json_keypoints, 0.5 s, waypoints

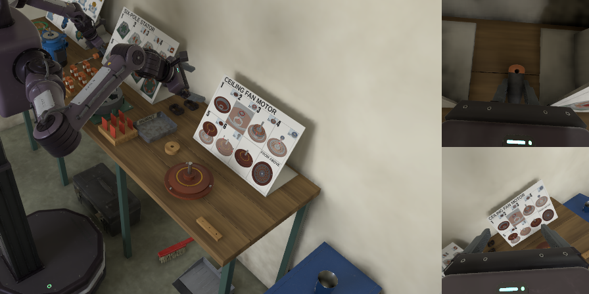R 464 -460 426, 81 -9 -57, -34 -88 -33, 110. L 636 468 16, 44 0 -90, 0 -100 0, 32. Base. Camera -333 -1391 1266, 53 52 -67, 75 -65 9
{"right": {"points": [366.5, -449.0, 495.3, 486.1, -403.1, 448.1, 442.3, -517.6, 404.8]}, "left": {"points": [583.4, 468.3, 123.7, 635.9, 441.9, 15.9, 635.9, 493.6, 15.7]}, "base": [0.0, 0.0, 0.000]}

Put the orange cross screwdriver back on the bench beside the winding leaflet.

{"right": {"points": [366.8, -449.0, 495.3, 486.3, -403.2, 448.0, 442.5, -517.6, 404.7]}, "left": {"points": [582.1, 468.1, 125.4, 634.9, 436.2, 17.9, 635.0, 498.9, 17.5]}, "base": [0.0, -0.2, 0.000]}
